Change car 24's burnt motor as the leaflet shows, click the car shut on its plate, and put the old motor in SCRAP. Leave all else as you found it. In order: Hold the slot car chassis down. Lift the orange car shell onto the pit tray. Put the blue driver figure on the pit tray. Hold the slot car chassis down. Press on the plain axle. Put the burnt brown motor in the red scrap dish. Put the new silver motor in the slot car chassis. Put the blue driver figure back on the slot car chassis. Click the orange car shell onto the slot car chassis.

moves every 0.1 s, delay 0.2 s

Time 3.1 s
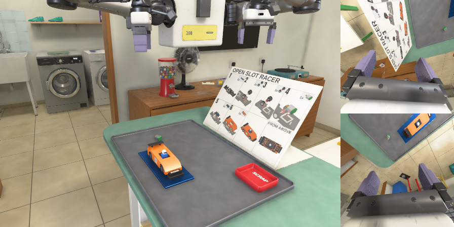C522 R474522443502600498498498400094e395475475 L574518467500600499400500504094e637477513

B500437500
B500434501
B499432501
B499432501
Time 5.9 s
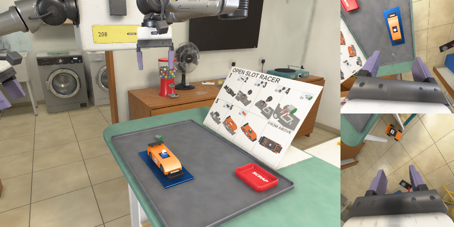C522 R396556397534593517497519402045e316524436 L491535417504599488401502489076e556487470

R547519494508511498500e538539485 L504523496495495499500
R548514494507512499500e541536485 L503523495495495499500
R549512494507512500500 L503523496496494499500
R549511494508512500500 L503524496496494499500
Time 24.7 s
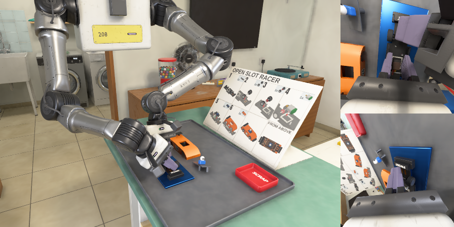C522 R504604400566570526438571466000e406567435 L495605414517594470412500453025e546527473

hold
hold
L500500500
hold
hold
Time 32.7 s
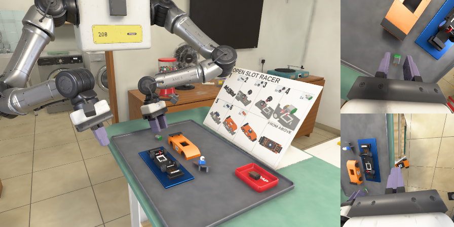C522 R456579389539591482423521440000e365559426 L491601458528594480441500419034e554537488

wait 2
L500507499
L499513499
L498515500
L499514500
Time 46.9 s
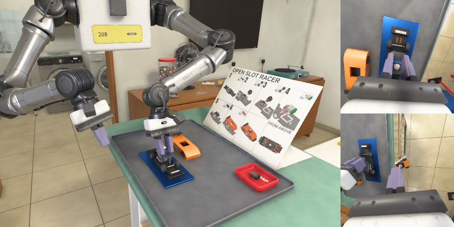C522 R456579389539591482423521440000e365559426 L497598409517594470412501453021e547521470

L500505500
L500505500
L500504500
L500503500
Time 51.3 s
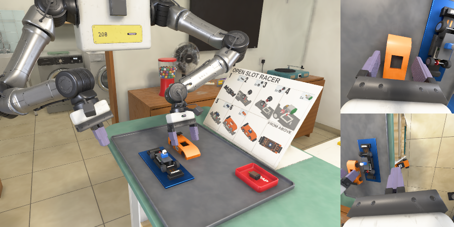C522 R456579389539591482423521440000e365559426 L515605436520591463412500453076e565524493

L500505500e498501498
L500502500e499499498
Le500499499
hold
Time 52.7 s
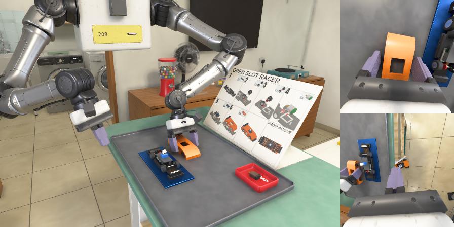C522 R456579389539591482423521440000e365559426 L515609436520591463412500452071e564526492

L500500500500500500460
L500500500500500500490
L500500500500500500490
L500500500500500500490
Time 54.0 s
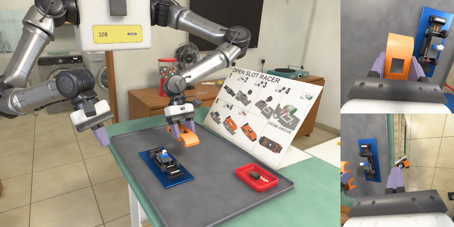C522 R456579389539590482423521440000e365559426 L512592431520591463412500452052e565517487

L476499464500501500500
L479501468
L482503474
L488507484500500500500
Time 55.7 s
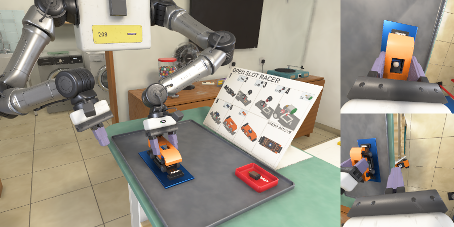C522 R456579389539591482423521440000e365559426 L497598409521590462412501453053e547523471

L500505500
L500504500
L500505500
L500505500
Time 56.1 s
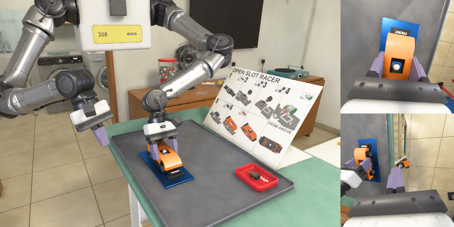C522 R456579389539591482423521440000e365559426 L497602409521590462412501453056e546525472

L500505500
L500504500
L500504500e499499499
L500505500
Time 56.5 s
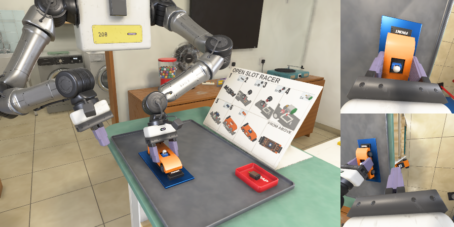C522 R456579389539591482423521440000e365559426 L497604409521590462412501453057e545526472

L500506499
L500508500
L501509500
L501510500
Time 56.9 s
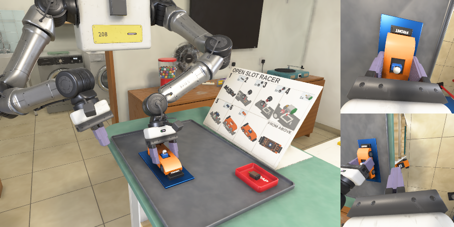C522 R456579389539590482423521440000e365559426 L497605409520590463412500453058e545526471

L501510499
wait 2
L500506500
L500502500500500500500
L500499500
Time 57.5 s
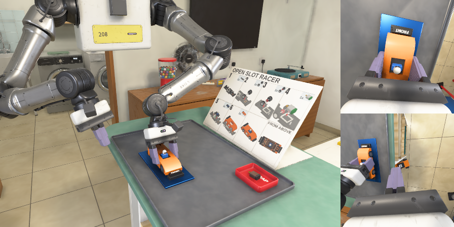C522 R456579389539590482423521440000e365559426 L497605409520591463412500453058e545526471

L500498500
hold
hold
hold
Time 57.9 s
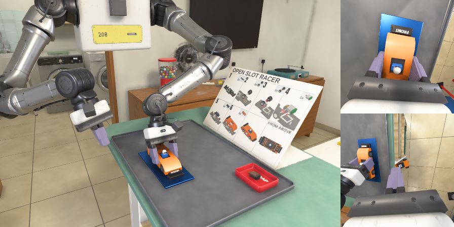C522 R456579389539591482423521440000e365559426 L497605409520591463412500453058e545526471

hold
L500501500
L500503500
hold
hold
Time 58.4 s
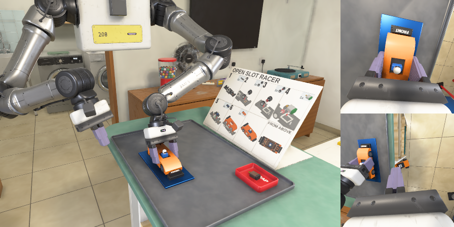C522 R456579389539590482423521440000e365559426 L497605409520591463412500453058e545526471

R500500500500500500540 L500501500500500500523
R500500500500500500540
R500500500500500500540
R500500500500500500540
R500500500500500500540
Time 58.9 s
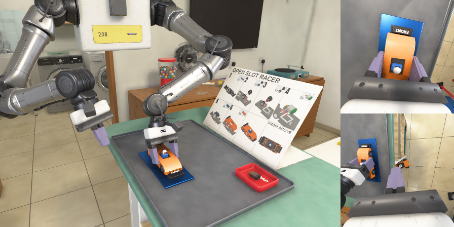C522 R456579389539591482423521440001e365559426 L497605409520591463412500453069e545526472

R500500500500500500540
R500500500500500500540
R500500500500500500540
R500500500500500500540
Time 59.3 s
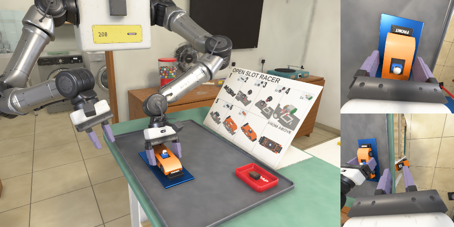C522 R456579389539591482423521440037e365559426 L497605409520591463412500453081e545526472

R500500500500500500534
hold
hold
hold
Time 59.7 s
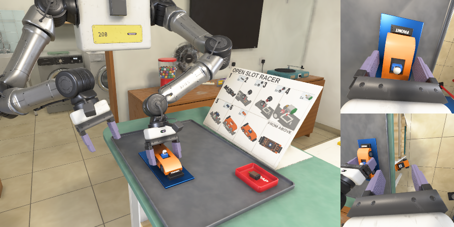C522 R456579389539591482423521440073e365559426 L497605409520591463412500453081e545526472

hold
L500498500
L500494500
L500486501
L500477501
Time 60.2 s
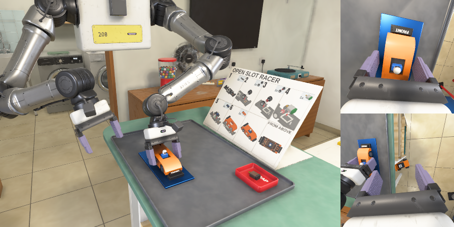C522 R456579389539591482423521440080e365559426 L497605409520591463412500453081e545526471

L499470503
L496466508
L493465513
L492467515
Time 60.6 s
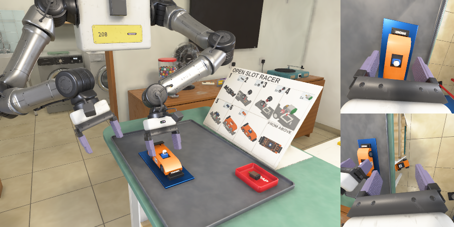C522 R456579389539590482423521440080e365559426 L497594410520590463412500453081e549519471

L492471515
L493477512
L495483509
L497489506
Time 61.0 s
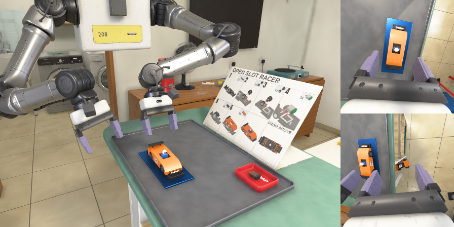C522 R456579389539590482423521440080e365559426 L493580417520590462412500453081e552513471

L499494503
hold
hold
L500500500
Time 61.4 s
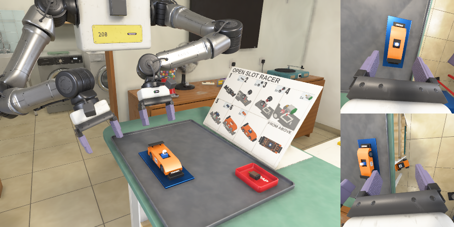C522 R456579389539591482423521440080e365559426 L492575419520591463412500453081e553511471

hold
hold
hold
hold
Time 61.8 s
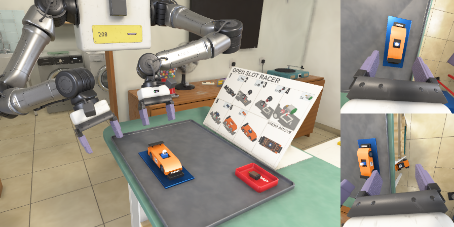C522 R456579389539591482423521440080e365559426 L492575419520591463412500453081e553511471

hold
hold
hold
hold
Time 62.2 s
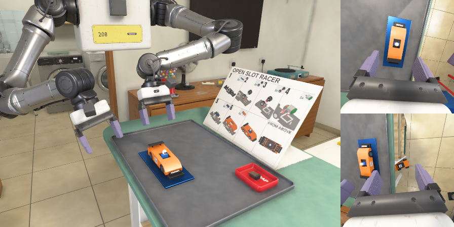C522 R456579389539591482423521440080e365559426 L492575419520591463412500453081e553511471

done
